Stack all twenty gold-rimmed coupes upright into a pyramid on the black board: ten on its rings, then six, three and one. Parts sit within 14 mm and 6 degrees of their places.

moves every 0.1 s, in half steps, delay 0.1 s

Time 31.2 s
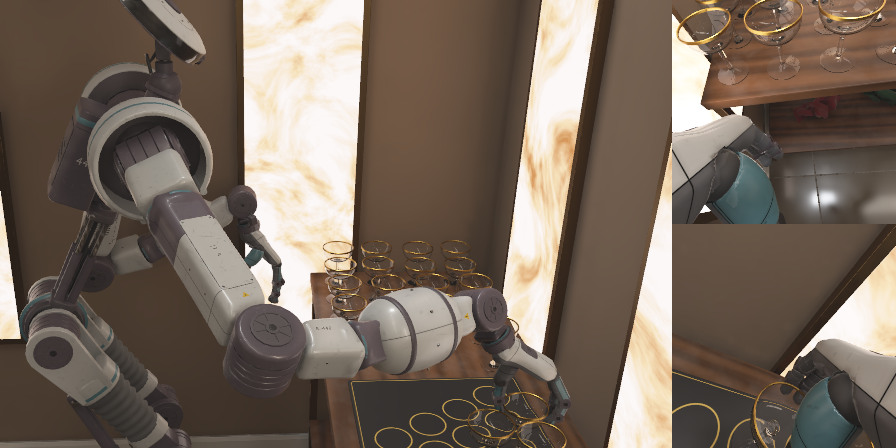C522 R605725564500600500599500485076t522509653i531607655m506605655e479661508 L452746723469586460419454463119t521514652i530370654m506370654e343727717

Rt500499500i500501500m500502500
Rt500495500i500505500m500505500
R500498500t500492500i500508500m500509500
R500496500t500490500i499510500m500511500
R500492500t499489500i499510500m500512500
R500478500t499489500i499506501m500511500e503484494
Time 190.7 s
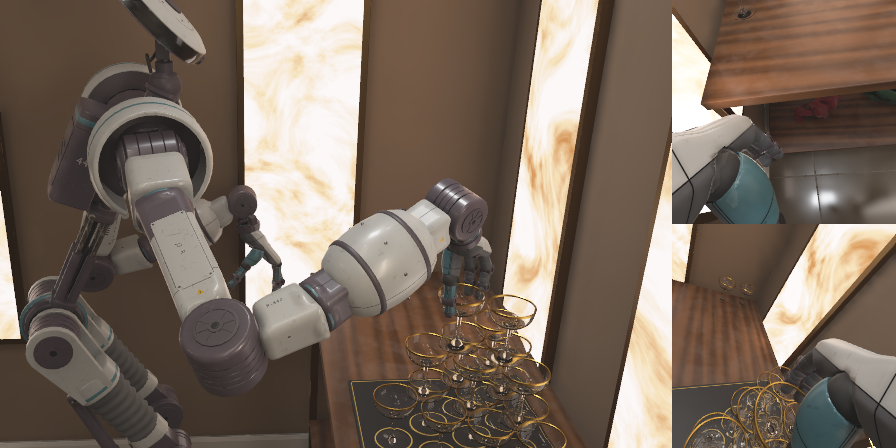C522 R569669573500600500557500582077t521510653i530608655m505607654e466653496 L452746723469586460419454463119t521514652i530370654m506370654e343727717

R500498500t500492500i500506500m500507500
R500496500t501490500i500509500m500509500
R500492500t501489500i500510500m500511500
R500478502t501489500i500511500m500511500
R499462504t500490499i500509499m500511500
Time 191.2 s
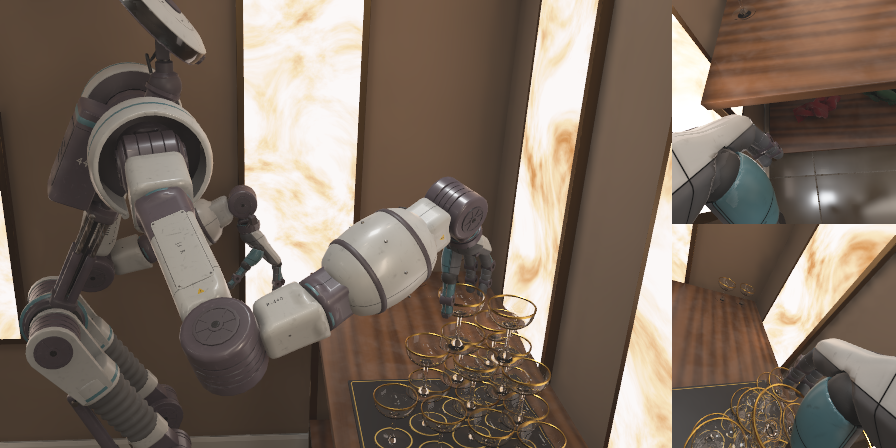C522 R569667573500600500557500582102t521497653i530620655m505619654e466653496 L452746723469586460419454463119t521514652i530370654m506370654e343727717

R500450516t500493499i500506499
R502448533
R501462555t500498500i500501500e530454502
R501478567e531464506
R502490577e541494522
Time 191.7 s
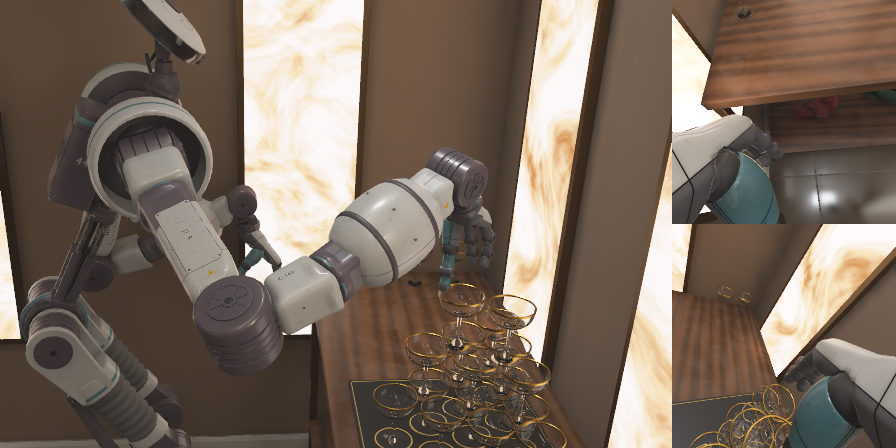C522 R569656581500600499557501582119t521488652i530629654m505628654e471643496 L452746723469586460419454463119t521514652i530370654m506370654e343727717

R502498589e555534542
R502506603
R501514615
R502516621
R500524623502498498500
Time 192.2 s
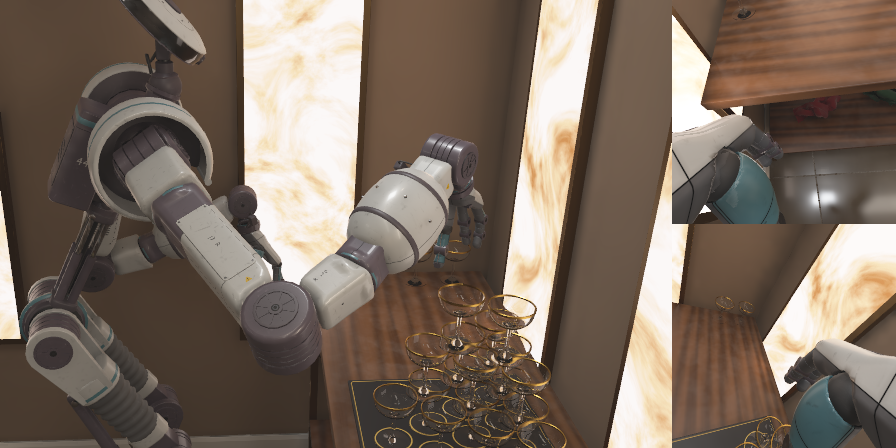C522 R569657607499600499557501582119t521488652i530628654m505628654e486650508 L453746723469586460419454463119t521514652i530370654m506370654e343727717

R499528625
R502530623
R502532623
R502534623
R500534623
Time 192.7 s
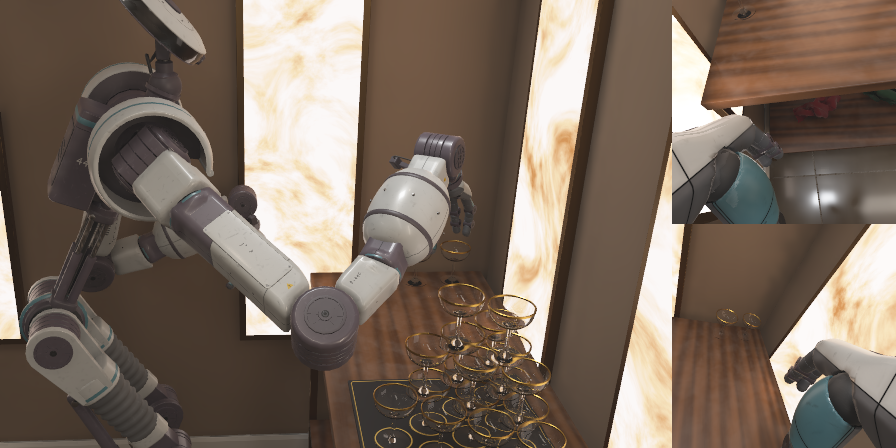C522 R570665640500600500557500582119t521488652i530628654m505628654e503663531 L453746723469586460419454463119t521514652i530370654m506370654e343727717

R500534621
R500536621
R502536621
R502536623502498500500
R502536623
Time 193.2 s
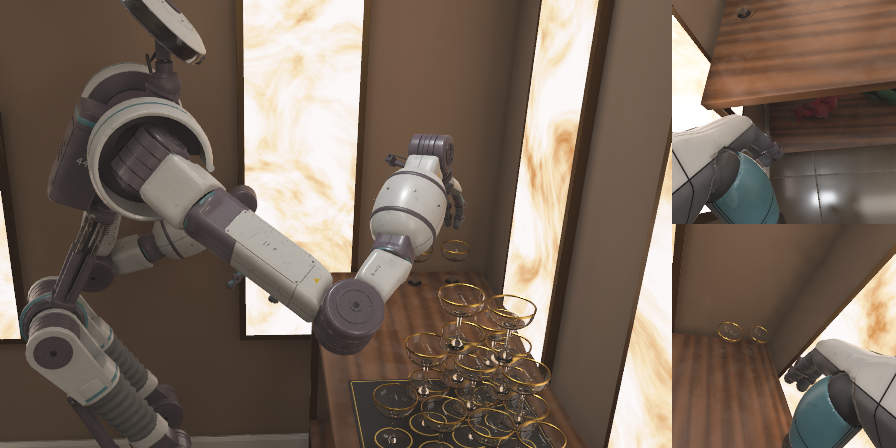C522 R570675673500600500556501583119t521488652i530628654m505628654e514672557 L452746723469586460419454463119t521514652i530370654m506370654e343727717

R500538621
R500538621
R502538621
R502540619500498498500
R502542619
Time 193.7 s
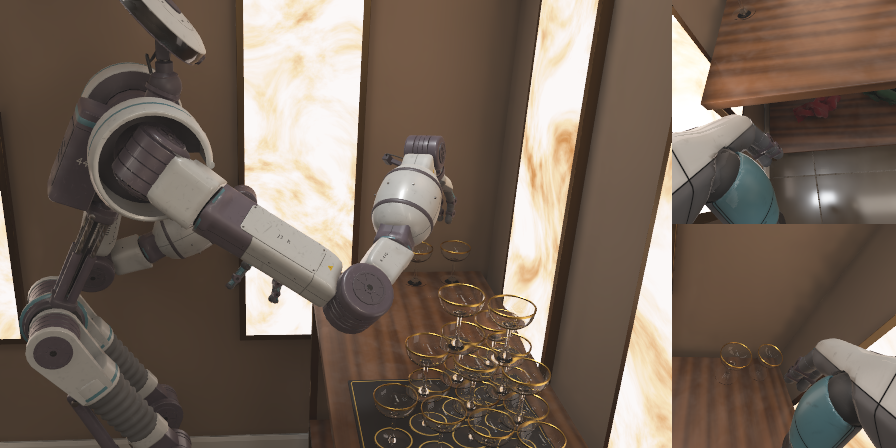C522 R570684705499600500556501583119t521488652i530628654m505628654e519677585 L452746723469586460419454463119t521514652i530370654m506370654e343727717

R502546619
R500550619
R500552617
R501556613
R504562607502500498500
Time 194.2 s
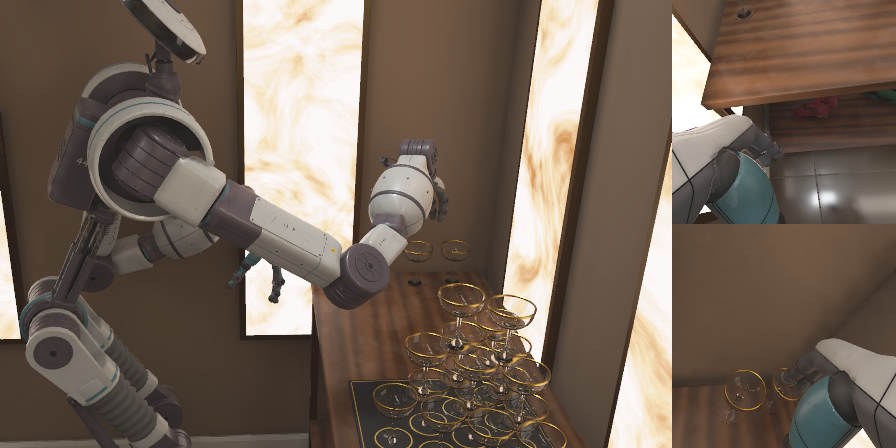C522 R570697737500600499555501584119t521488652i530628654m505628654e518678612 L452746723469586460419454463119t521514652i530370654m506370654e343727717

R503568599
R502570579
R500568557e482506544
R502556533
R504542513502500500500
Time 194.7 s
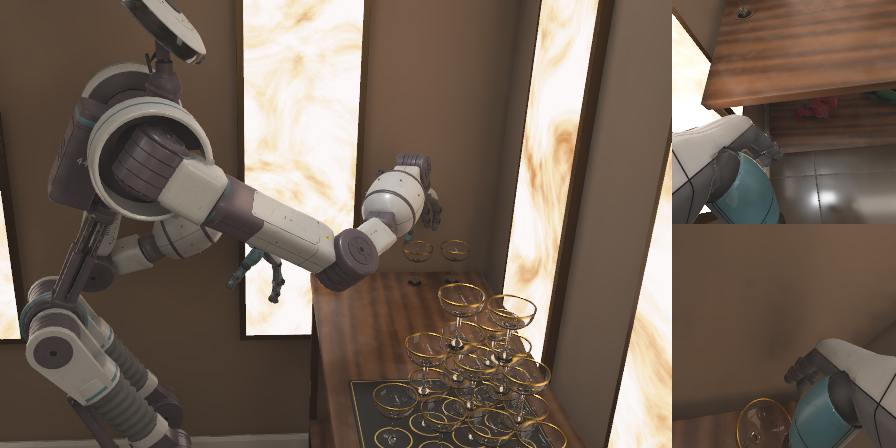C522 R570713759500600499555501584119t521488652i530628654m505628654e513678633 L452746723469586460419454463119t521514652i530370654m506370654e343727717

R504526503
R502510498
hold
hold
hold
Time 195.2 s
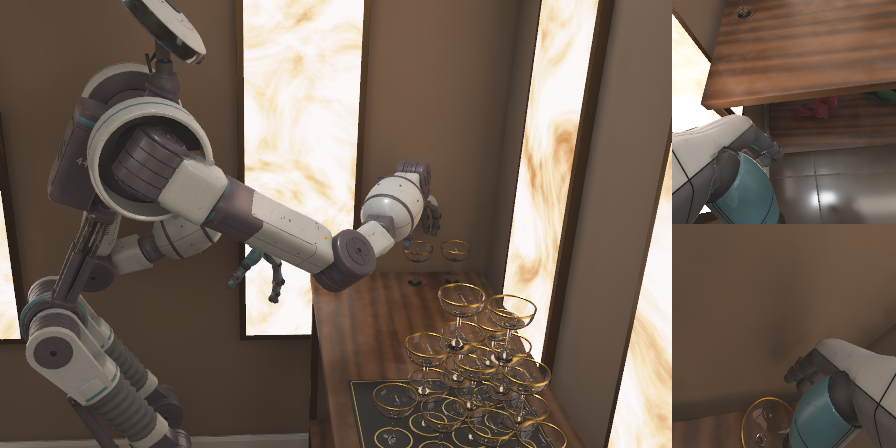C522 R570718760500600500555500584119t521488652i530628654m505628654e512680634 L452746723469586460419454463119t521514652i530370654m506370654e343727717

hold
R501524496t500504501i500496501m501496501
R501544494t500508501i500492501m501493501
R499552496t500510500i500490500m500490500
R500536500t500510500i500490499m500490499
R498522500i500491499m500490499
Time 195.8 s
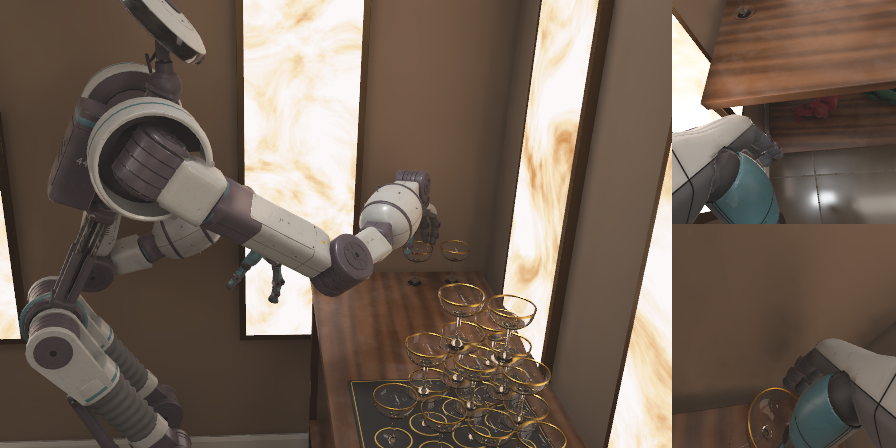C522 R571725759500600500555500584105t521494653i530619655m506621655e510682634 L452746723469586460419454463119t521514652i530370654m506370654e343727717

R500508500i500490500m500490500
Rt500502498i500490500m500489500
Rt500505499m500495500
Rt500508500i500501500m500495500
Rt500501500m500496500
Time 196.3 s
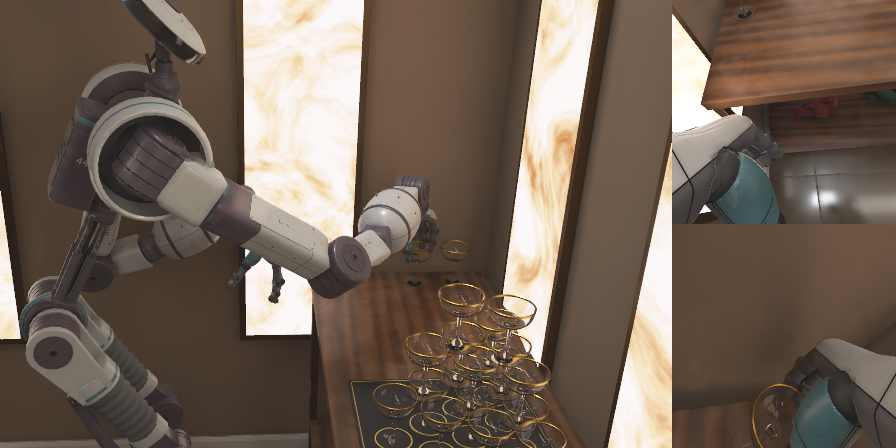C522 R570728759500600500555500584080t521504653i530605654m506605654e509683634 L452746723469586460419454463119t521514652i530370654m506370654e343727717

R500496500t500503500i500495500m500499500
R500482500t500508501i500491500m500498500
R500466498t500512501i500490500m500497500
R502444488t501512500
R502430472500502500500t501512500i499490500m500496500
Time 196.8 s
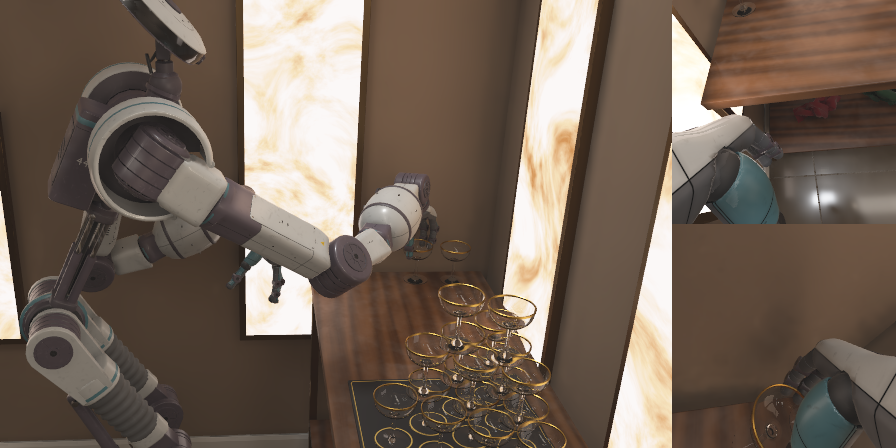C522 R571724759500600500555500584076t521508653i530605654m506604654e510682634 L453746723469586460419454463119t521514652i530370654m506370654e343727717

R507422450500506500500
R509426431500512500500m500495499e524490441
R511432415500514500500e524492429
R510436409500516500500
R511442405500518502500
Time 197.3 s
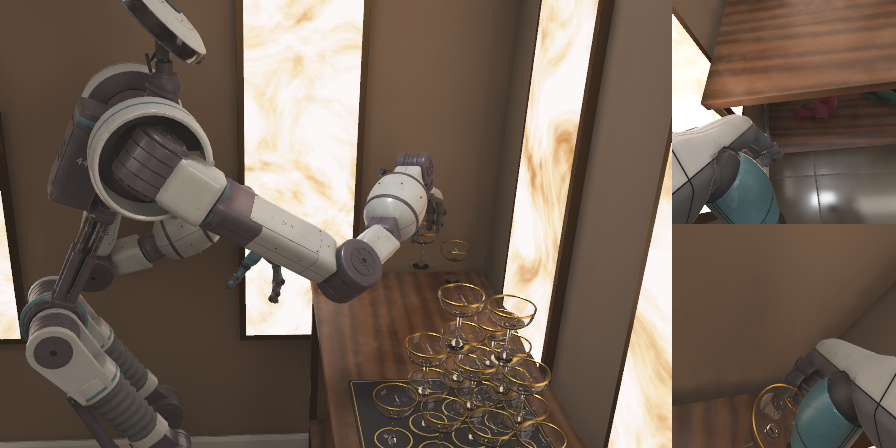C522 R572706745501600501561499580075t521508653i530604655m506603654e515680621 L452746723469586460419454463119t521514652i530370654m506370654e343727717

R511448403498520502500
R511452401498520502500
R511454401498522502500
R514456399498524502500e507492430
R514456399498524502500e506490428
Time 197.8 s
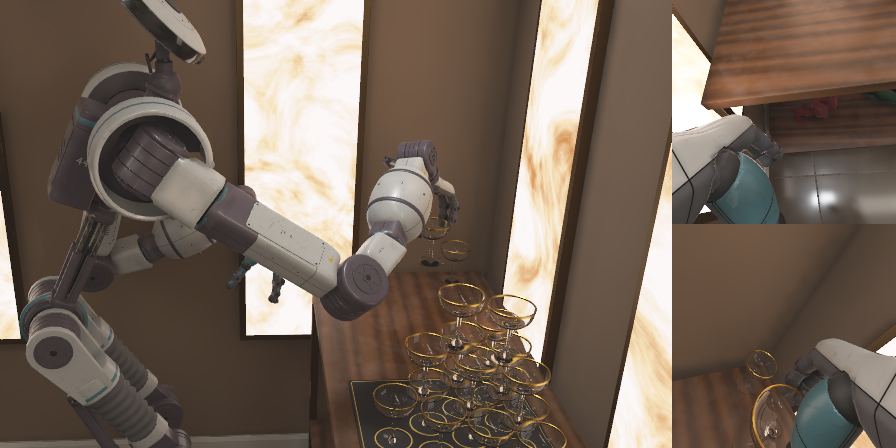C522 R575692719501600501574499568075t521508653i530604655m506603654e517681602 L452746723469586460419454463119t521514652i530370654m506370654e343727717

R512458397500524502500e503490430
R512460397500524502500
R512462397498526502500
R512462397498526500500
R512462397498526500500
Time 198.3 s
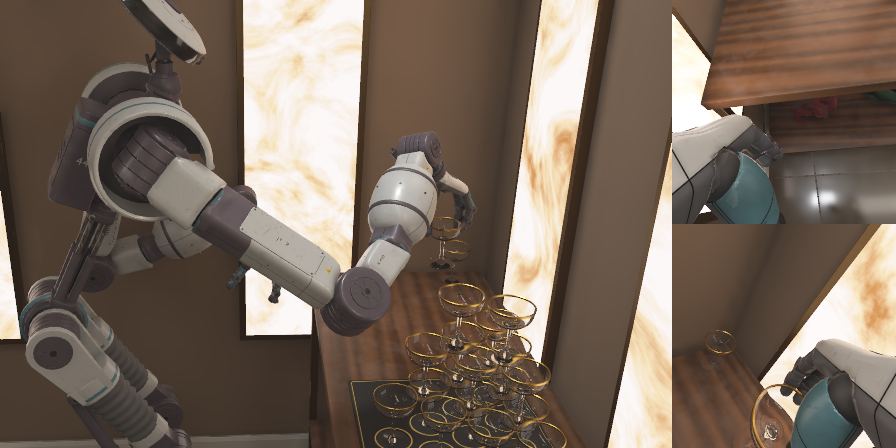C522 R578681693500600501587499550075t521508653i530604655m506603654e518679584 L452746723469586460419454463119t521514652i530370654m506370654e343727717

R512464397498526502500
R514462397498526502500e496480437
R514464397498526502500e494478437
R512462395498526502500e492478438
R512464397500526502500e490480442
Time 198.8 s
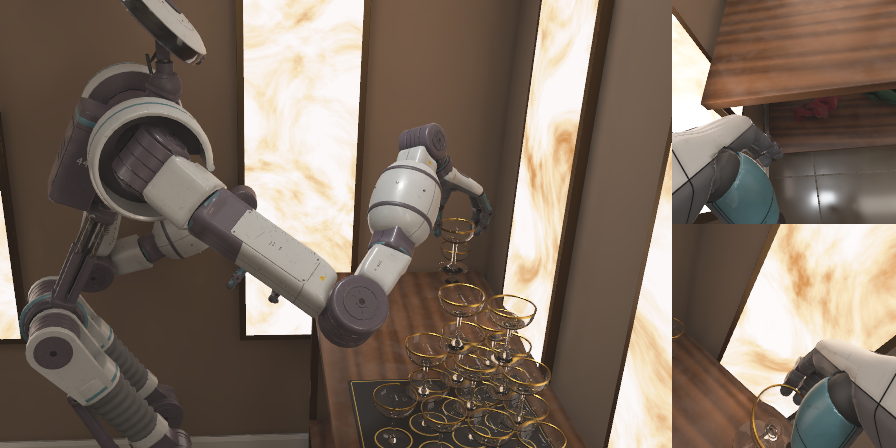C522 R581671665500600501596499528075t521508653i530604655m506603654e516675567 L453746723469586460419454463119t521514652i530370654m506370654e343727717

R512466397500526500500
R512466397498524500500
R512466397498524500500
R512466397498522502500t499511500
R512470395498520502500
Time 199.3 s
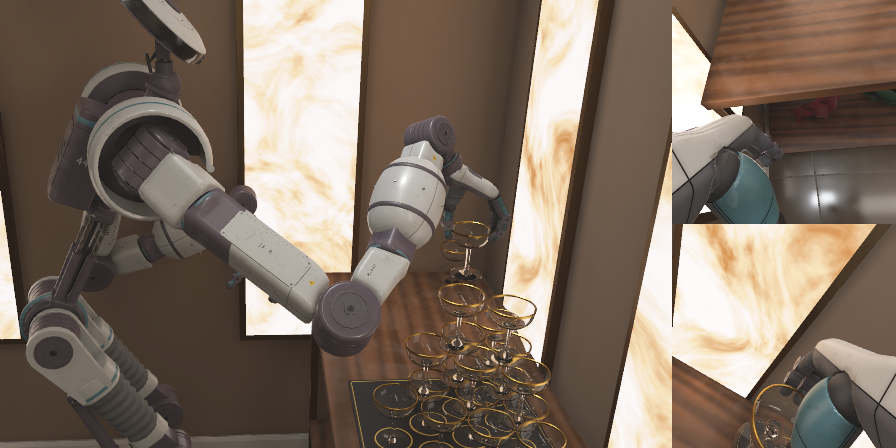C522 R584662638501600501600499505075t521508653i530604655m506603654e512670551 L452746723469586460419454463119t521514652i530370654m506370654e343727717

R512472395498520500500e479468433
R512476395500520500500e473446414
R512478395500518500500e469444415
R512486395498516500500e463462426
R511498401498514500500e460478438
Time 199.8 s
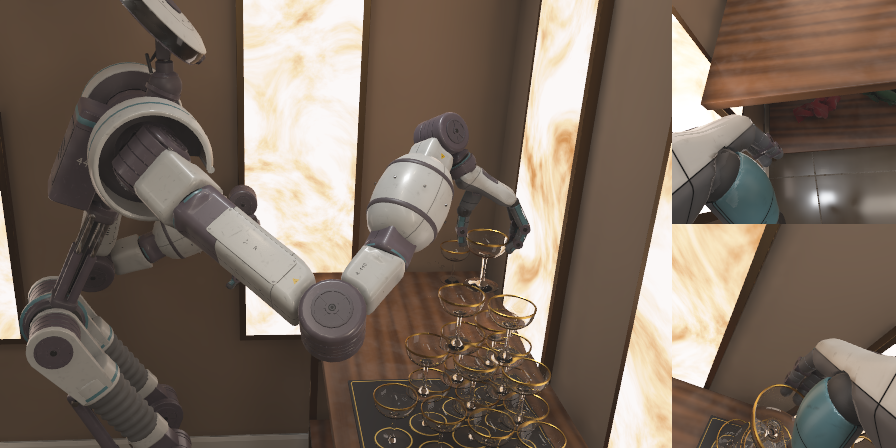C522 R587655610500600501599500487075t520508653i530604655m506603654e505660532 L453746723469586460419454463119t521514652i530370654m506370654e343727717

R511514417500510500500e459486446
R509526437500506500500
R505532464
R502526484
R501516496t501512500
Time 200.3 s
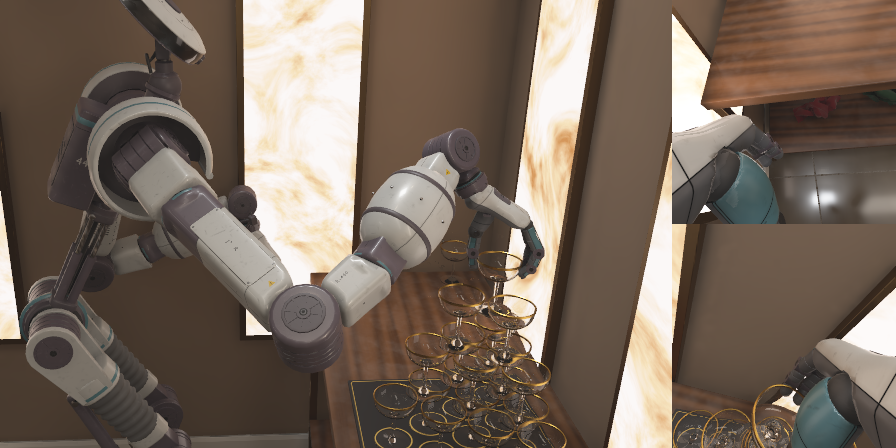C522 R590659590500600500598500479075t520508653i530604655m506603654e495657519 L452746723469586460419454463119t521514652i530370654m506370654e343727717

hold
hold
R495514493
R494528485
R494532483
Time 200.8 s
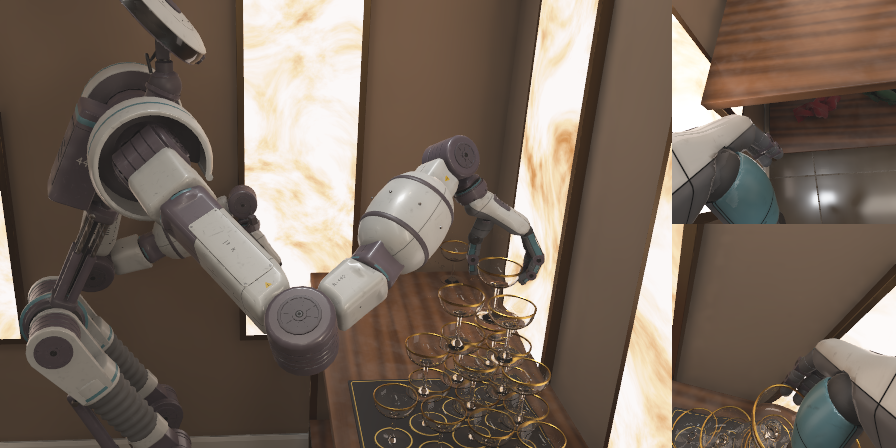C522 R589662589500600500598500479075t521508653i530604655m506603654e494657517 L453746723469586460419454463119t521514652i530370654m506370654e343727717

R493526489
R497520496
R498514498
R500506500
hold
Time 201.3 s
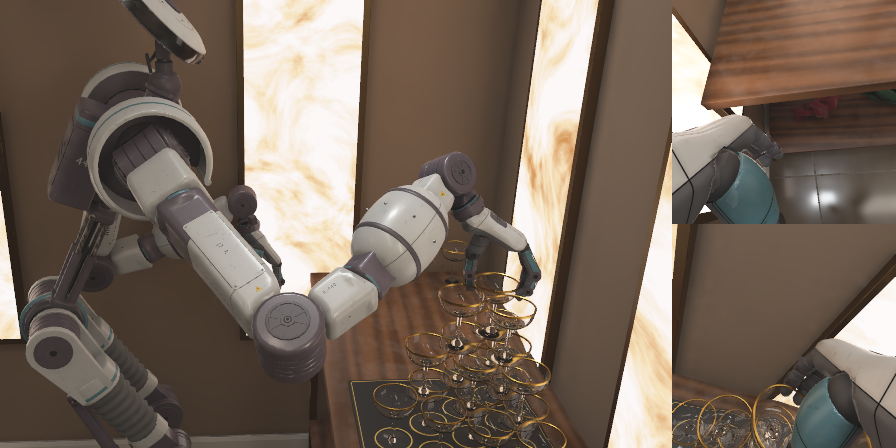C522 R588668586500600500598500479075t520508653i530604655m506603654e489658514 L452746723469586460419454463119t521514652i530370654m506370654e343727717

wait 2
Rt501506500i500495500m500498500
R500500500t501500500i500499500m500499500
Rt500499500i500501500m500501500
hold
Ri500501500m500502500
Rt500499500i500501500
Rt500495500i500506500m500505500
R500498500t500491500i500510500m500511500
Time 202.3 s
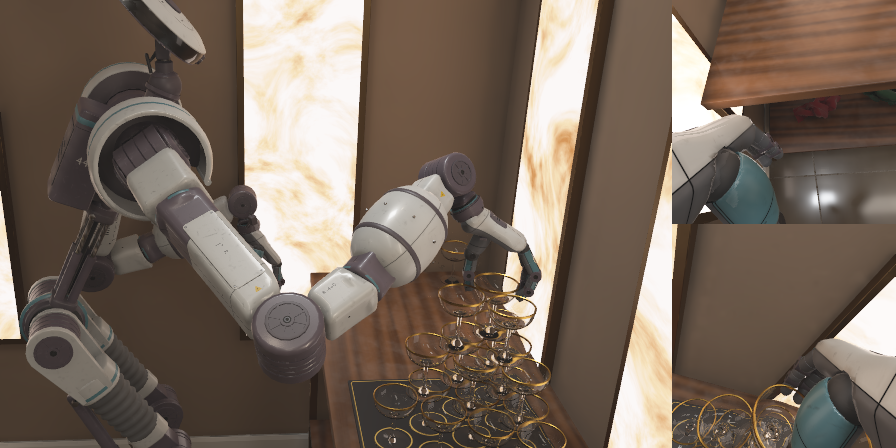C522 R588669586500600500598500479079t521506653i530606655m506605654e489658514 L452746723469586460419454463119t521514652i530370654m506370654e343727717

R500496500t501490500i500511500m500513500
R500492500t501490500i500511500m500512500
R500478500t501491499i500509500m500511500
R501462504t500493499m500509500
R502450516i500504499
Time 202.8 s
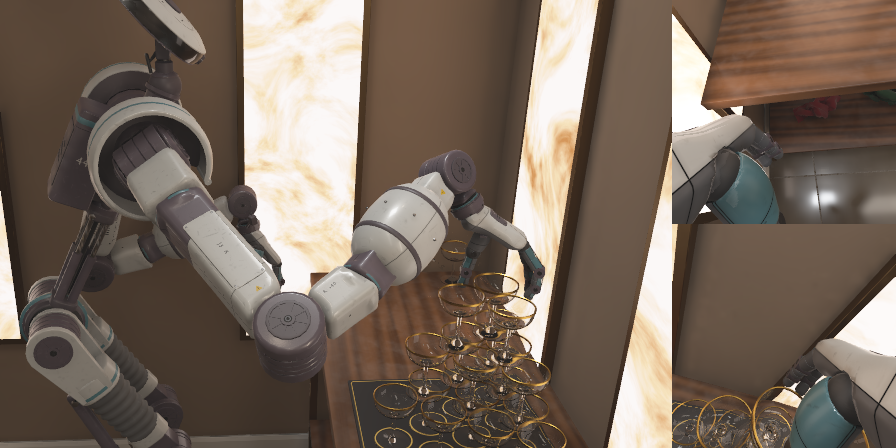C522 R588666586500600500598500479111t521491653i530623655m505622655e490658514 L452746723469586460419454463119t521514652i530370654m506370654e343727717

R501450534t500499500i500503499
R504460561500496500500
R507478586500490500500
R506494604500488502500
R507504610500486502500
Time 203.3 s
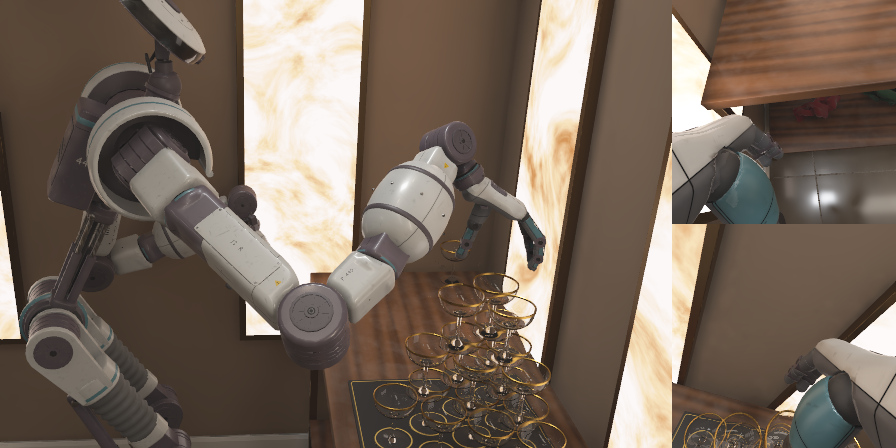C522 R589656599500600500598500483119t521488652i530628654m505628655e500658525 L452746723469586460419454463119t521514652i530370654m506370654e343727717

R507512612500484500500e545516571
R505518612500482498500
R505522610500482498500
R508526608502482500500
R508528608502480500500
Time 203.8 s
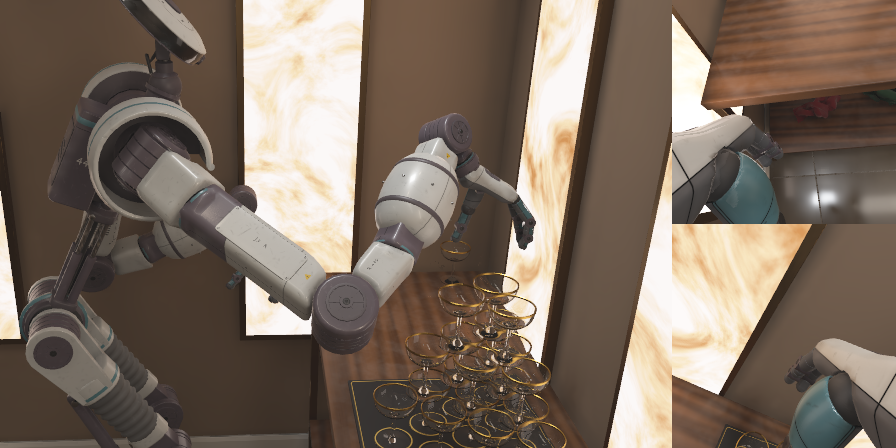C522 R591659628500600500600500497119t521488652i530628654m505628655e512663545 L452746723469586460419454463119t521514652i530370654m506370654e343727717

R506530608500478500500
R506530608500478498500
R506532608502478498500e518512565
R506534608502478498500e516510563
R506532606502476500500
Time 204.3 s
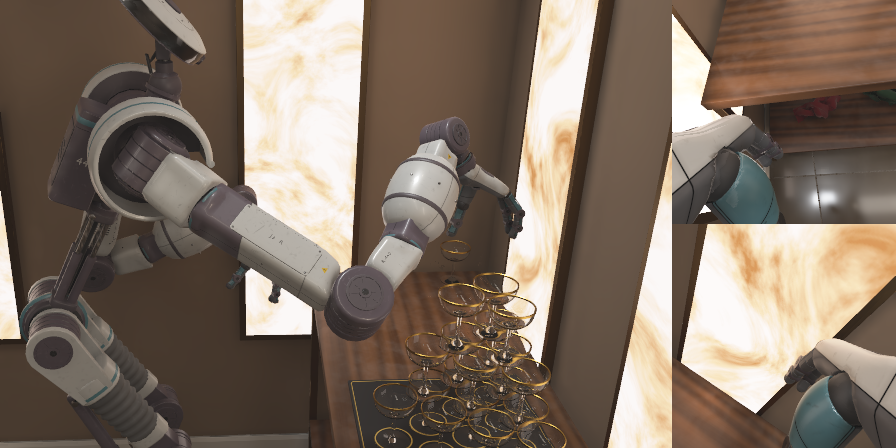C522 R593667657500600499599500516119t521488652i530628654m505628655e519668564 L452746723469586460419454463119t521514652i530370654m506370654e343727717

R506534606502476500500
R508532608502476498500
R508534608500478498500
R506534606500478498500
R506534606502476498500
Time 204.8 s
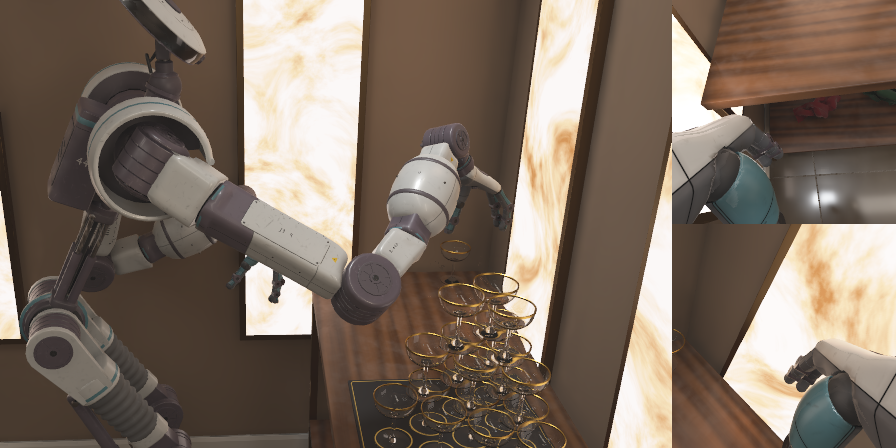C522 R595676685500600499593501537119t521488652i530628654m505628655e523670583 L452746723469586460419454463119t521514652i530370654m506370654e343727717

R506536606502476500500
R506536606502478500500e504496573
R508538608502478498500e502494573
R508538606502478498500e500494577
R506542604502480498500e495496580
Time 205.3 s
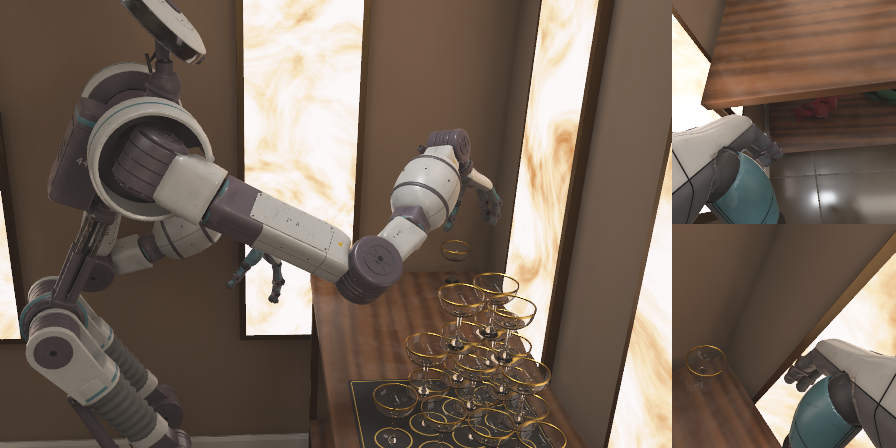C522 R596685714500600499583501556119t521488652i530628654m505628655e524669604 L453746723469586460419454463119t521514652i530370654m506370654e343727717

R506542604502482498500e493492582
R506546604502482498500
R506550602502482498500
R505554600502484498500
R506560594502486500500
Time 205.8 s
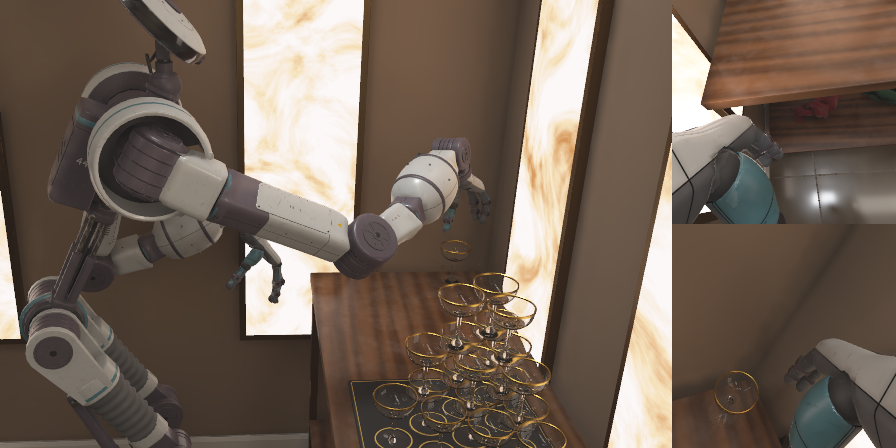C522 R598697741500600499572501570119t521488652i530628654m505628655e522666627 L452746723469586460419454463119t521514652i530370654m506370654e343727717

R504566587502488500500
R503566571502490498500e484474571
R501564553502494498500e492468547
R504550527502498498500e499474526
R503536510e501486510
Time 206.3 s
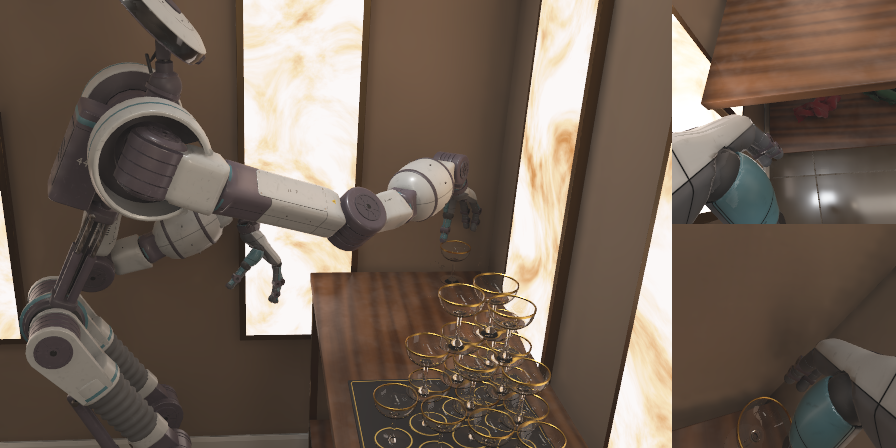C522 R599713762499600499564501577119t521488652i530628654m505628655e517658649 L452746723469586460419454463119t521514652i530370654m506370654e343727717

R502520500e502498498
hold
hold
R503524496t500502501i500496501m500498500e500500500
R503546494t500505501i500492501m500495500e499500504
